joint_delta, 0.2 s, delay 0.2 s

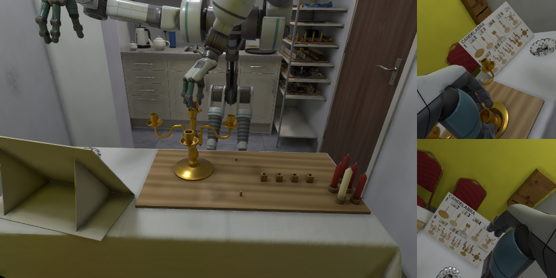R joints 32 97 14 114 89 -73 26, 604 -510 484, 0 0 -100, 100 0 0, 119, tips 21 -14 152, 30 130 154, 6 130 155. L joints 166 -3 -139 137 40 -41 141, 487 -103 239, 3 -1 -100, -92 39 -3, 30, tips 21 -33 153, 34 -83 154, 9 -83 154. Torso joints 454. Base. Camera 1419 96 565, -88 -14 -46, -16 99 1

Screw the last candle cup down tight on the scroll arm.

R500498499500499500500500i500500500m500500500 L353516662431852152606501t500500500m500500500 B500500500
